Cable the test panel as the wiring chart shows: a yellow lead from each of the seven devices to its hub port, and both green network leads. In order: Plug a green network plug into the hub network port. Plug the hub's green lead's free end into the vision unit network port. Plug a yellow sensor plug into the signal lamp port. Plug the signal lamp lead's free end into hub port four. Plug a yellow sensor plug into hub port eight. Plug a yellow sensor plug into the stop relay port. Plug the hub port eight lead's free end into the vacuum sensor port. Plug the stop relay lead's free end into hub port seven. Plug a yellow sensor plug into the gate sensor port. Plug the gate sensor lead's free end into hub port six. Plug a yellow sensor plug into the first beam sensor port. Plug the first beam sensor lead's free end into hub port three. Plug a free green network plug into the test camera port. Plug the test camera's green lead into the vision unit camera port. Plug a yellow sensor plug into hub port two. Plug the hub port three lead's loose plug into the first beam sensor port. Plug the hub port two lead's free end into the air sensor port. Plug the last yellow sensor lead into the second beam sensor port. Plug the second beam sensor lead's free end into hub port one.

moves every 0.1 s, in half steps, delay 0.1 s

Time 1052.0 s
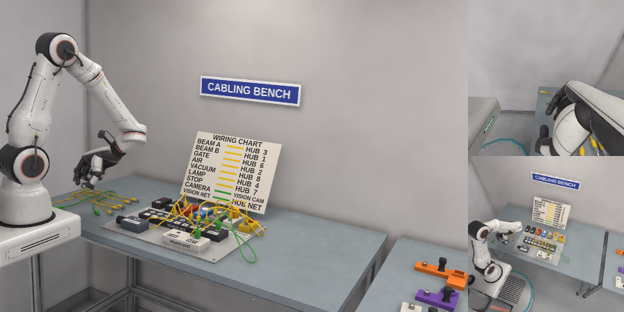C513 R365636661463586465431500573013t524542655i524591657m509562605r486558594l470556585e366510607

hold
hold
hold
hold
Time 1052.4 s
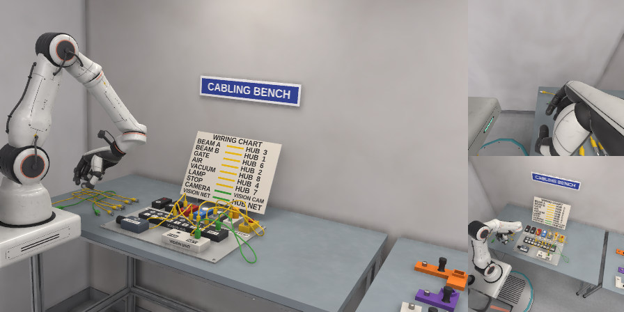C513 R365636661463586465431500573013t524542655i524591657m509562605r486558594l470556585e366510607

hold
hold
hold
hold
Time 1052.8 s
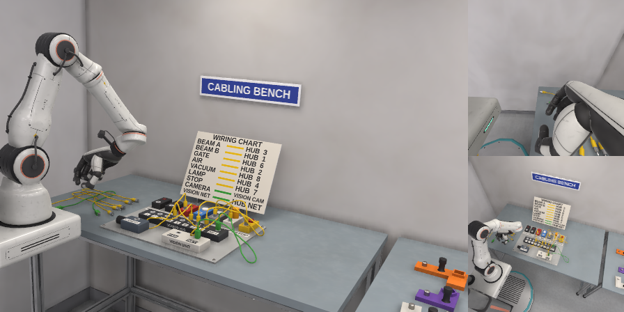C513 R365636661463586465431500573013t524542655i524591657m509562605r486558594l470556585e366510607

hold
R501500506500494500500t500497500i500503500
R504502515500488500500t499491500i499508500
R506504525500478500500t497487506i497513506
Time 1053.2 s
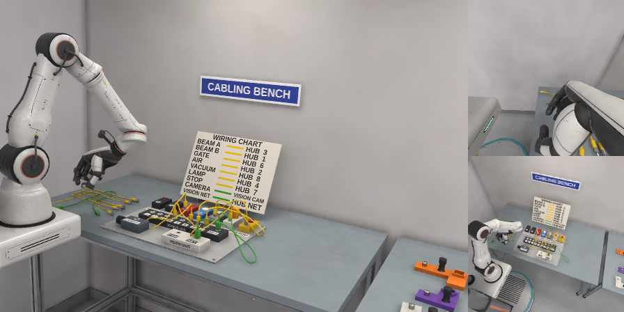C513 R365636661464586465430500571014t524542655i524592657m509562605r486558594l470556585e366510608

R509506534500468500500t495486514i497516516
R514508544500458500500t498487519i498509517
R516510555500450500500i500503510
R516512559500446500500t501495506i500502504
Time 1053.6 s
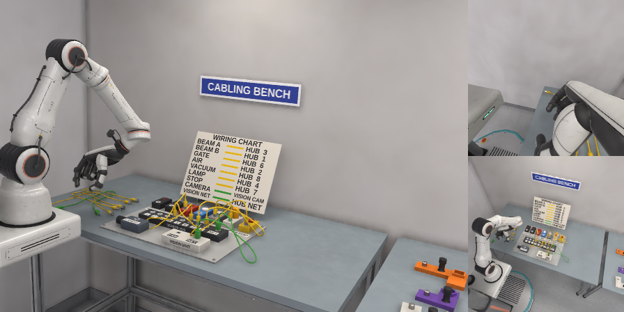C513 R368637668473586457415500553040t520525669i521610672m509562605r486558594l470556585e370515619

R516512559500444500500t501499501
R516512559500444500500
R516512559500444500500t500502499
R514512557500444500500t500499500
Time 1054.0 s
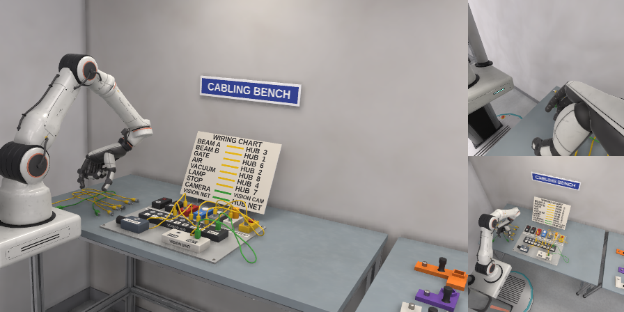C513 R372640681493586450401500514045t522521675i521612676m509562605r486558594l470556585e372527638

R516510557500444500500t500499500
R516510557500444498500
R516512557500444498500
R516512557500442498500
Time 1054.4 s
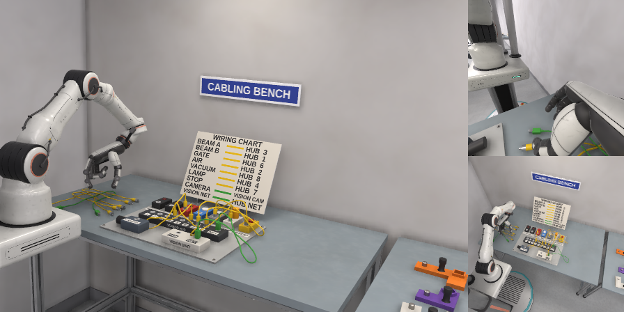C513 R377642694514586451404500472045t522520675i521612676m509562605r486558594l470556585e369541653

R518512555500442498500
R516510555500444498500
R516512553500446498500
R516518545500452498500
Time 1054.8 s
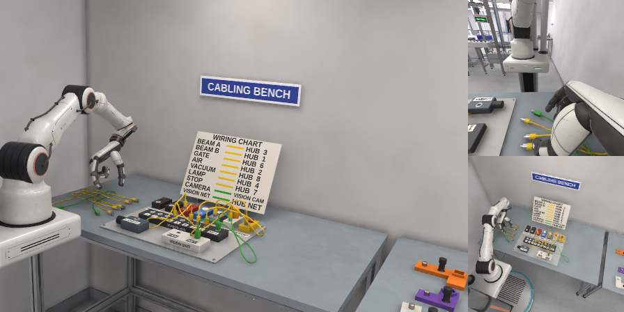C513 R382645708533586461424499435045t522520675i521612676m509562605r486558594l470556585e363555663

R517524535500458498500
R517530525502468498500
R514532514502480498500
R512534504502490498500
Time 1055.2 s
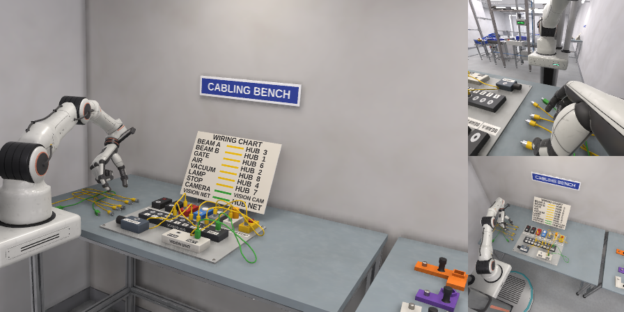C513 R386651717543586472447499415045t522520675i521612676m509562605r486558594l470556585e357565668

R508530497502496500500
R505522495
R503512494
R503506496
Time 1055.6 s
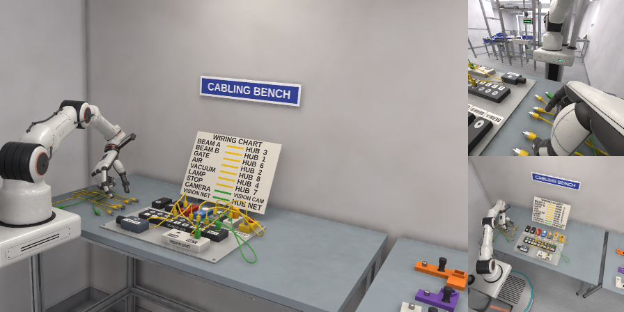C513 R388657718545586475451499413045t522520675i521612676m509562605r486558594l470556585e357569669

hold
hold
hold
R507504493500502500500
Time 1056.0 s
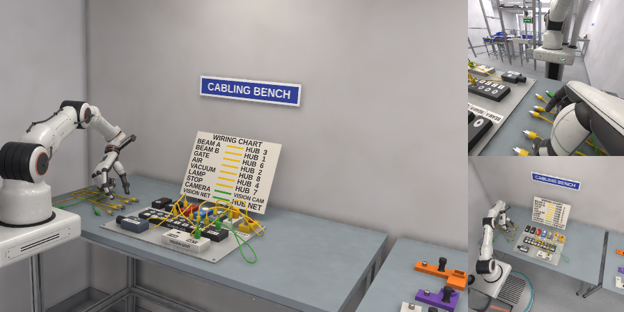C513 R388658718545586475452500413045t522520675i521612676m509562605r486558594l470556585e357569669

R514512488500504500500
R520522485500504500500
R522526487502504500500
R515526494
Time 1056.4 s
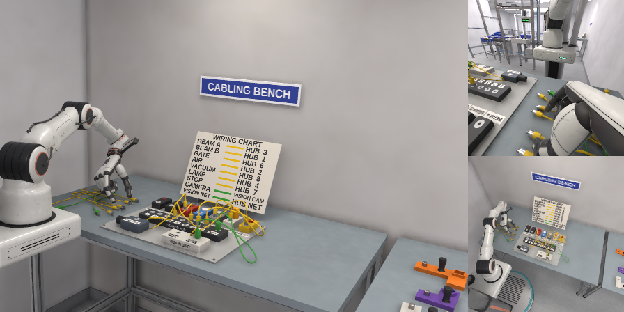C513 R391662716544586474449500414045t522520675i521612676m509562605r486558594l470556585e359569669

R510518503
R510508516500500500500
R513502520
R517500523
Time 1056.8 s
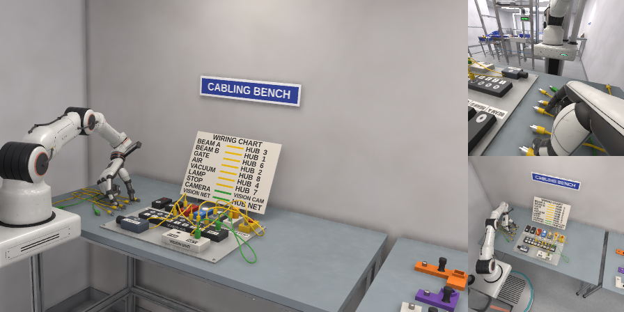C513 R393666718544586473448500414045t522520675i521612676m509562605r486558594l470556585e361575670

R517498523
R513498520
R510500514
R505500507
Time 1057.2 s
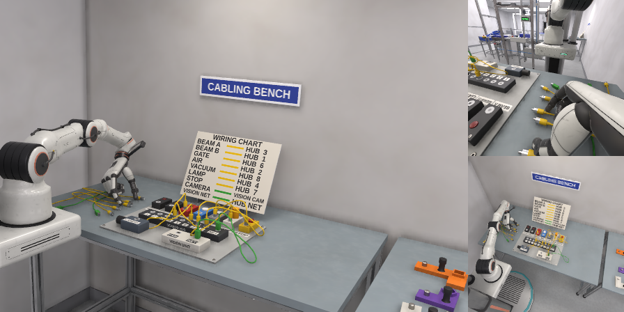C513 R396666722543586473448499414045t522520675i521612676m509562605r486558594l470556585e362586672

Rt498501500
hold
Rt496501500
hold
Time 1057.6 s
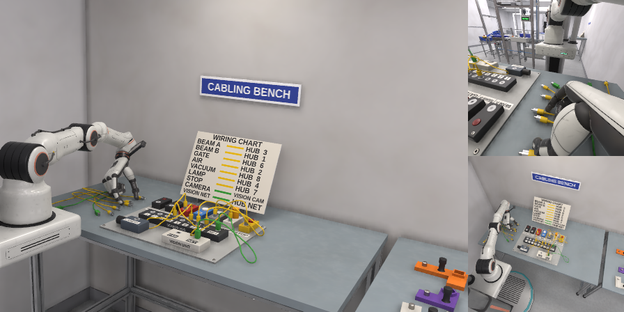C513 R397666723544586473448500414045t521521675i521612676m509562605r486558594l470556585e363590672

R501498496t500502498i500495492
R499492494t502506491i502490482
R499486494t503510481i502489482
R499480494t502507483i502490489
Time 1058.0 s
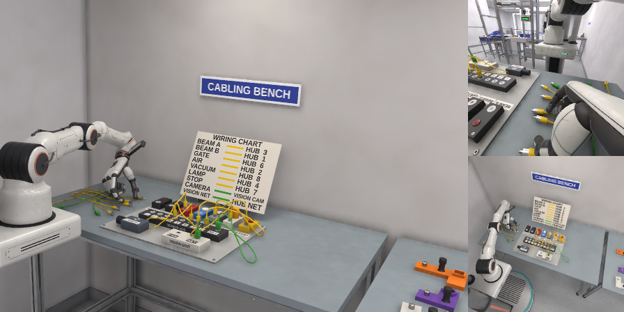C513 R397665723544586473448500414034t522527669i522603662m509562605r486558594l470556585e362589672

R497482492t501505489i502490497
R497486492t501508497i501495500
R497494493t501510499i500495500
R497500493i500497500
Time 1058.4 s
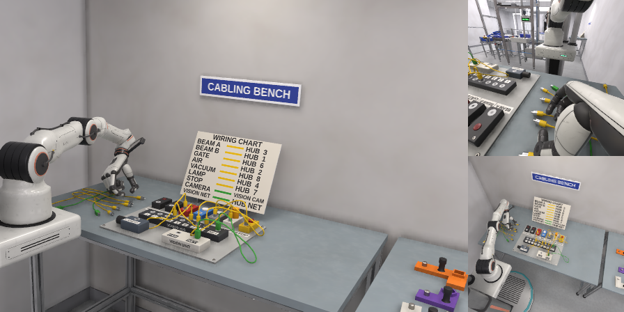C513 R396662723544586474448500414020t524537655i525593657m509562605r486558594l470556585e362584672

R497502493
R497502493t500496499i501497499m500500499r500500499l501500499
R497502493t500497500i500499500m500500501r500499500l501500500
R495502495m500500501
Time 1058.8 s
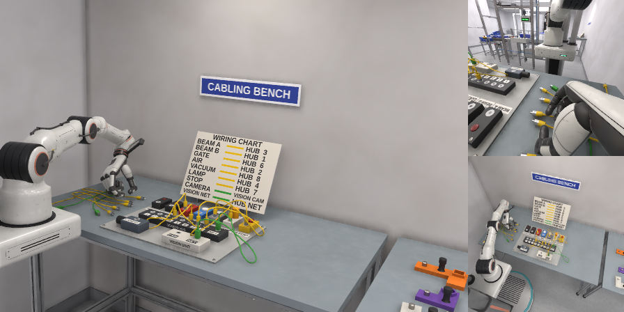C513 R395663722544586473449500414014t524540654i525590656m509562605r486558593l470556584e362583672

R495504495t500503499i500498499m500500499r500500499l500500499
R497504493t500504500i500501500m500501500r500500501l500500501
R499502494i500501500
R499500496m500500501r500500501l500500501
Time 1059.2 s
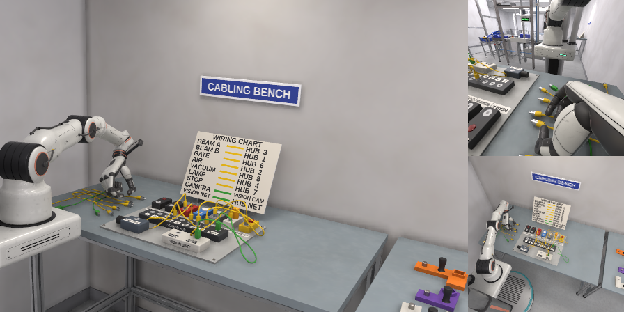C513 R394664721544586473448500414013t524542654i525590656m509562605r486557594l470555585e361582672

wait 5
R501498496
hold
hold
R505504493
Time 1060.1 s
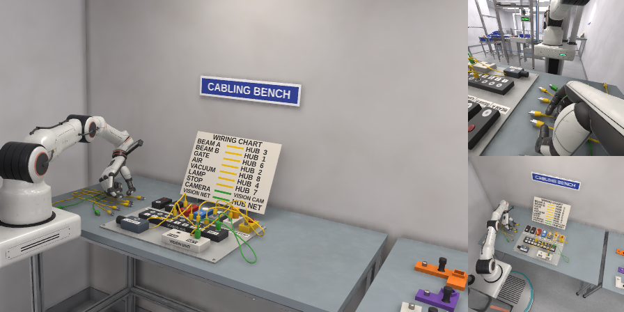C513 R394664721544586473448500414012t524543655i525591656m509562605r486557594l470555585e361582672

R512510490
R516518488500502500500
R516522488
R512522490
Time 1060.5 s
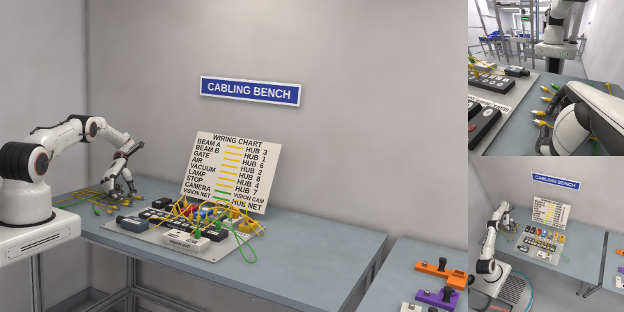C513 R396667720544586473448500415012t524543655i525591656m509562605r486557594l470555585e362582671

R505518495502500500500
R500514498
R500510498
R501510496i499501502
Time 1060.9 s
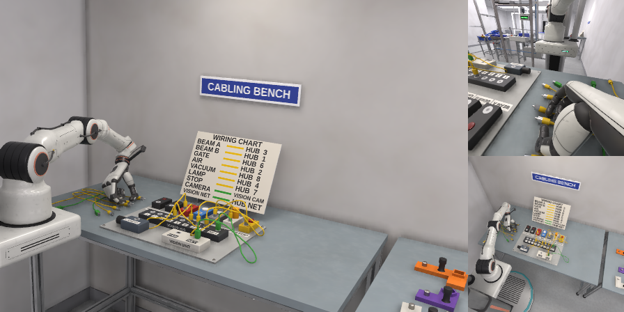C513 R397670719544586473447500415011t524543655i525589655m509562605r486557594l470555585e363584672

hold
Ri498504504
hold
Ri498506505
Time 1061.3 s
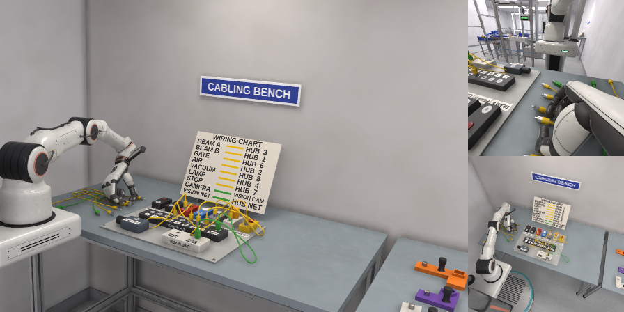C513 R397671719544586473447500415010t524543655i525587654m509562605r486557594l470555585e363584672

Rt500504500i499500503
Rt500506500i500498502
Ri500496501
R502502498t500503500i501495500
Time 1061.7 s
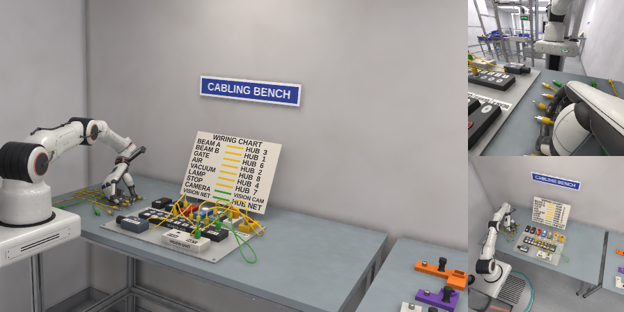C513 R397671719544586473447500415007t525546654i525588657m509562605r486557594l470555585e363584672

Rt499502500i500495500
Rt499502500i500495500
Rt499499500i500499500
Rt500502499i501497498m500500498r500500498l501500498
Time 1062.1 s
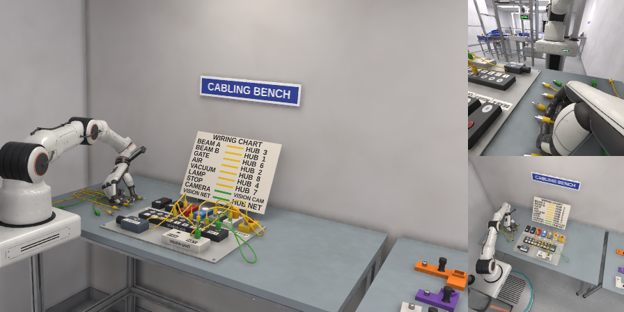C513 R398671719544586473448500415002t525549654i525583657m509561605r486557594l470555585e363584671

Rt500505498i501494497m500499495r500500496l501500496
Rr500500496
Rm500500495r500500496l501501496
Rm500500495r500500496l501501496
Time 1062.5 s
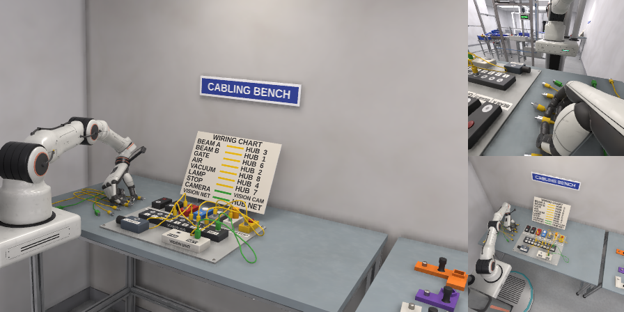C513 R398672719544586473448500415000t525549654i526581656m509561601r486557591l470556582e363584671

Ri501495498r500500496
Rt500505498m500500496r500501496l500501497
Rm500500496r500501496l500501497
hold
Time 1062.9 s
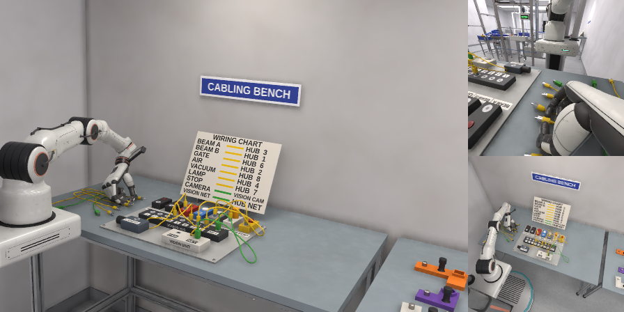C513 R398672719544586473448500415000t525549654i526581656m509561596r486557586l470557577e363584672

Rm500501496r499501496l500501497
R501496496
R501488496
R500472498t500504499m500502498r500502498l500501498
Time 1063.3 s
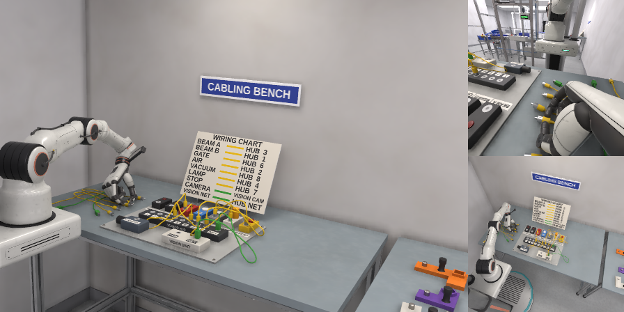C513 R398671719544586473448500415001t525550654i526581656m509562591r486558581l469558574e363584671

R498458498t500503499i500497499m500502499r500502499l500501499
R492444497502500502500t500502500m500501501r500502501l501500501
R485432494501502506500m500499504r500500503l501499503
R471422490502504510500t501503499
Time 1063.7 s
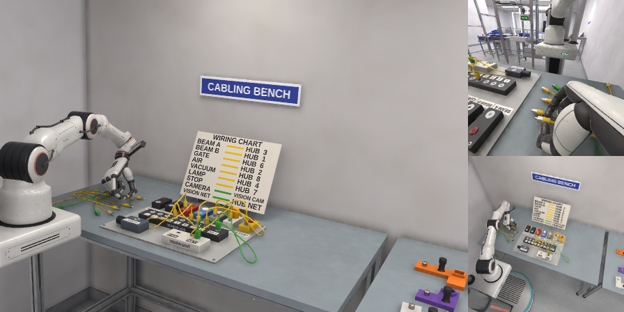C513 R397664719543586474448500415002t524549654i526581656m509564590r486560580l469559573e363577671

R455418487504504517500t501504498i501496498m500500501r499500500
R438414485505504521500t501505498m500501498r499501498l500500499
R426412483504506525500i501495498l500501498
R418410482506508529500t501506498m500501498r500501498l500501498
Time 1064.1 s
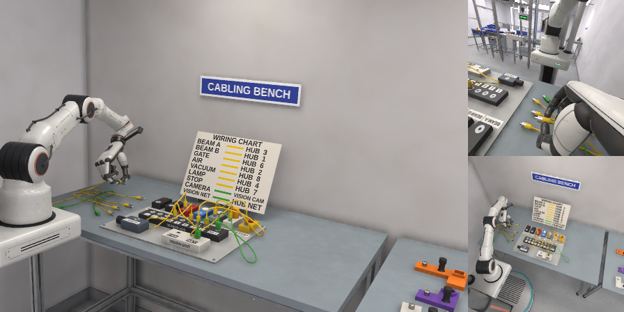C513 R387647718533591477446498416002t525549654i526581656m509563592r485560582l469558575e361560666

R416410484506508531500r500501498
R415412485506508531500t500506498i501494498m500500499
R415414487506510531500
R413414489506510531500
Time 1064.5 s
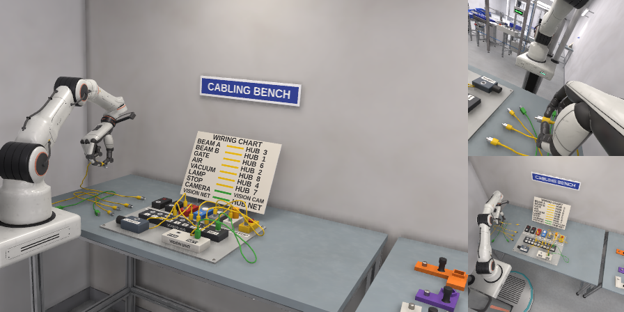C513 R368627716513598482444492418001t525550654i526581657m509564590r486561580l469559573e358545658

R410414491507508533500
R410416493507508533500
R412418495507508533500
R410422497507510533500
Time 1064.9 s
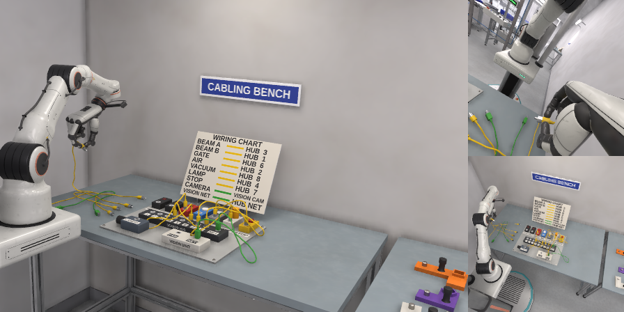C513 R347609716490599489442485420001t524550655i526581657m509564589r486561580l469559573e355535651

R407422500509510536500
R408422505511510536500
R408424509513510538500
R407428513512512540500
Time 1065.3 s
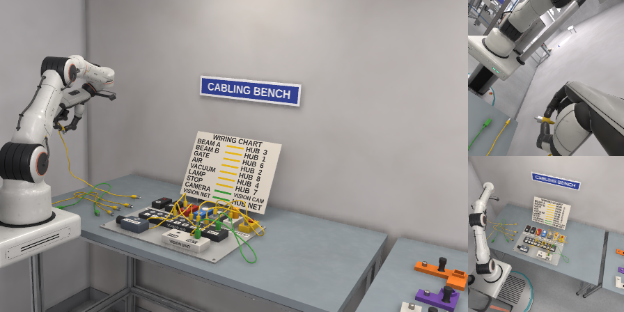C513 R326592717466594498441477422001t524550655i526581657m509564589r486561580l469559573e352529645

R406432519514512542500
R409440525516514545500
R412446532517516547500
R420458539517518547500
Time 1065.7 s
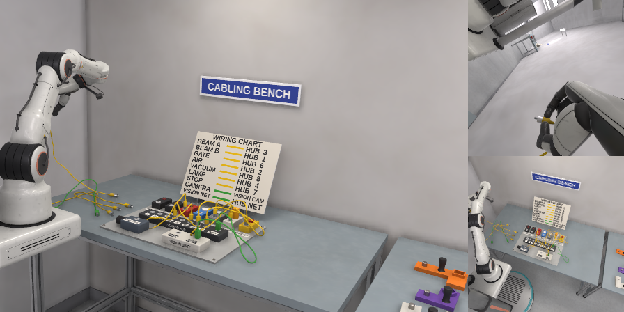C513 R304577723441580512443468424001t524550655i526581657m509564589r486561580l469559573e350525641

R427468544519520547500
R434478549519520549500
R446486553519522549500
R459494557519524549500
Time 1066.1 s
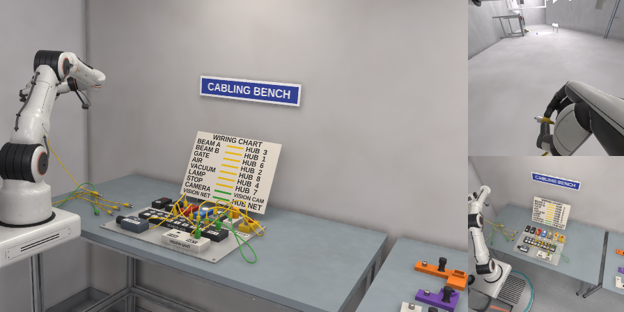C513 R287569733421554529445459427001t524550655i526581657m509564589r486561580l469559573e349525640

R469498558519526549500
R479500558517526547500
R490500555515526547500
R501500551514526544500
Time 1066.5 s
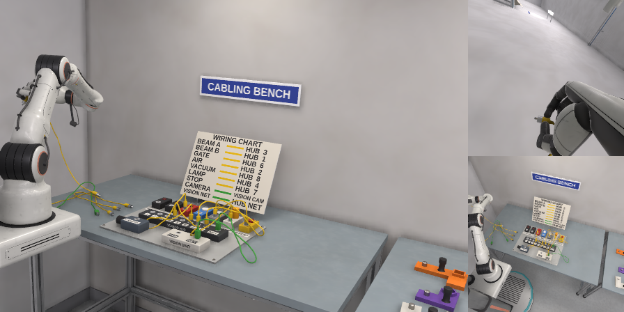C513 R279566747415520549449449431001t524550655i526581657m509564589r486561580l469559573e348529645

R511502548514526542500
R520502543513524538500
R526502540511524538500
R531500537509524536500
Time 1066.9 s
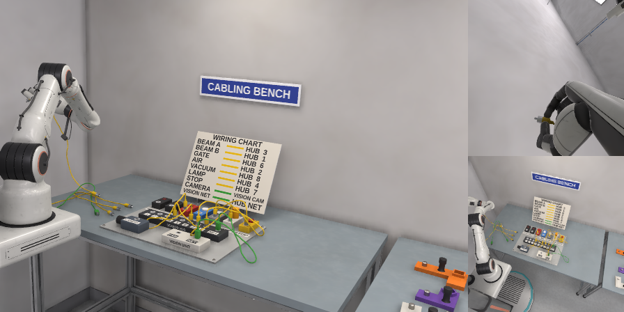C513 R281565759424489564453441434001t524550655i526581657m509564589r486561580l469559573e347536652

R535500536507524533500
R540500532507522533500
R544500529505522533500
R547500527506522531500
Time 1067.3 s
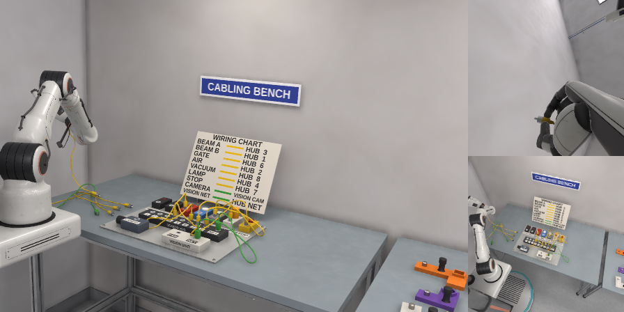C513 R290564768440469574459433438001t524550655i526581657m509564589r486561580l469559573e345543658

R551498526506522531500
R555498524504520531500
R557498523502520531500
R562500521502522531500
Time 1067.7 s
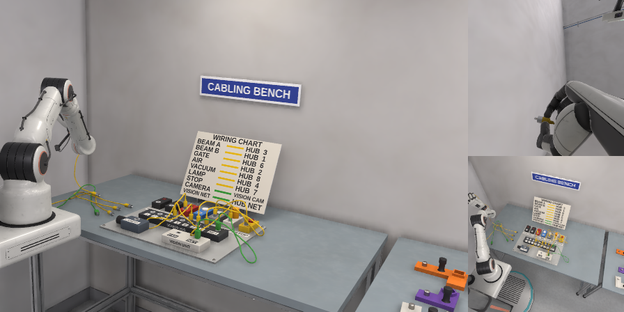C513 R302563774461455580465426442001t524550655i526581657m509564589r486561580l469559573e344549661

R564498520501522533500
R570498518501524535500
R576496517499524534500
R586498517496526538500
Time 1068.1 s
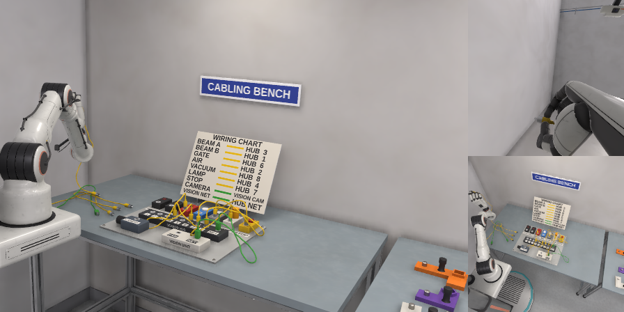C513 R317563779485449585475419447001t524550655i526581657m509564589r486561580l469559573e343553664

R595498516496528542500
R599496515493530546500
R605494513493530547500
R608494508491530549500
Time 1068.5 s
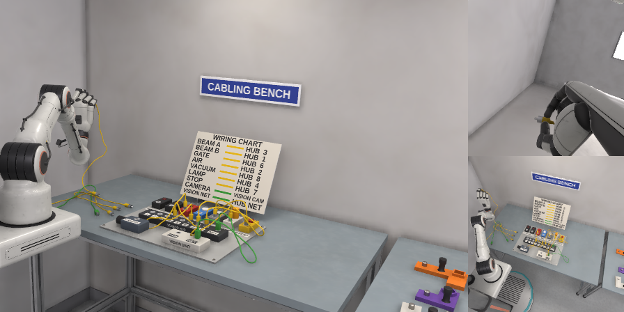C513 R339563783516453587490412454001t524550655i526581657m509564589r486561580l469559573e341554664

R609494504486530553500
R603492501484530554500
R593492498482528554500
R582496494482524554500
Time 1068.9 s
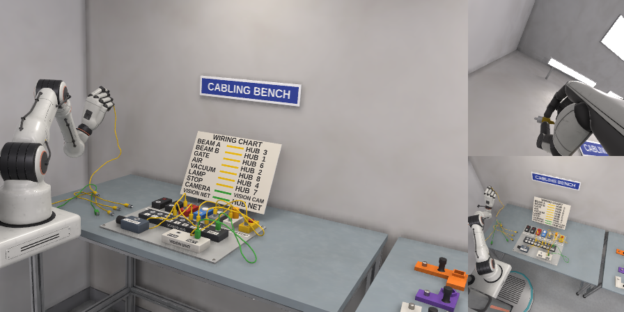C513 R364564785548473583515409461001t524550655i526581657m509564589r486561580l469559573e339549661

R574498493480522554500
R564510493478520555500
R551522495478518555500
R536540501478516555500
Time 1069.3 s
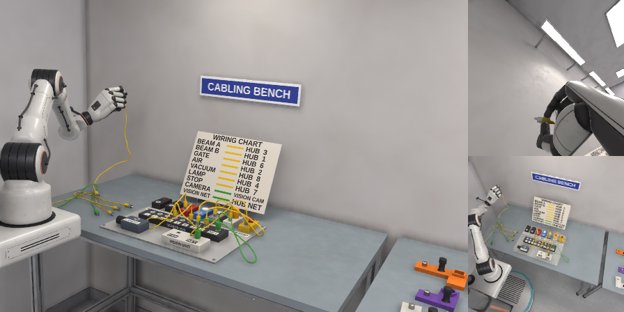C513 R381566784565506576545416469001t524550655i526581657m509564589r486561580l469559573e338540655

R527558506478512555500
R514578512480510554500
R506592515482508552500
R495604519483504548500
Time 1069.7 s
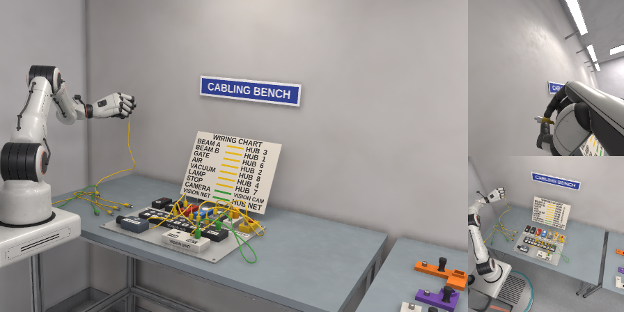C513 R388581786562543566572436474001t524550655i526581657m509564589r486561580l469559573e337538654

R491608523485502546500
R484612524486500542500
R480612525488500539500
R476612527491498537500t502506498i501494497
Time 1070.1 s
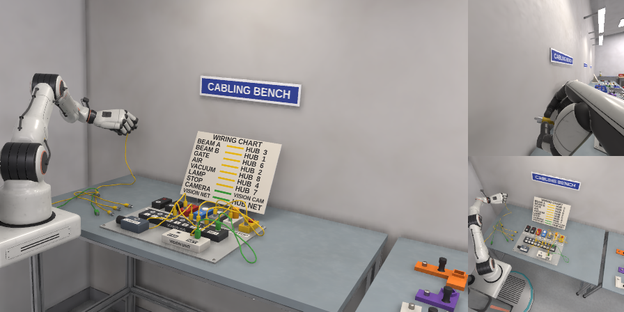C513 R385607791545568558589461478001t524550655i526581657m509564589r486561580l469559573e337546659

R472610526491498535500
R470608526493498533500
R470606526493498531500
R472600522496498526500
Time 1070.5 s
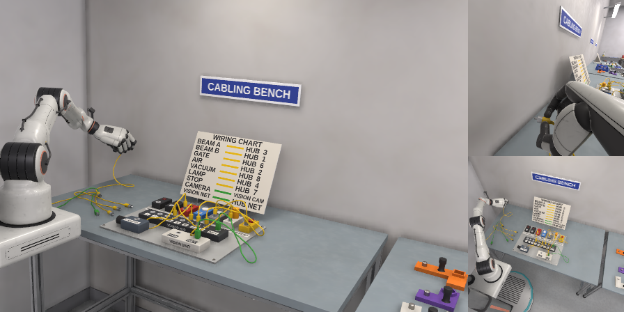C513 R378633797525581553596483480001t525550655i526581657m509564589r486561580l469559573e338559666

R477592517497496520500
R484580510498496514500
R493568505501498510500
R498558502
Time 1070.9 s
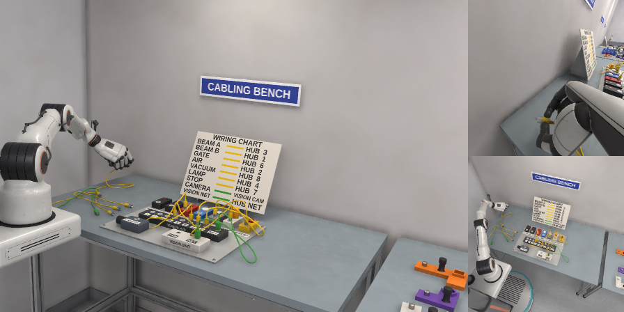C513 R372654801512586550598498481001t525550655i526581657m509564589r486561580l469559573e339574671

R500550498
R500530498t501505498i501495497m500500499r500501499l501500499
R500508498t501503499i501497498l501500500
R501498496500500500500t500502499i500497498m500500501r500500501
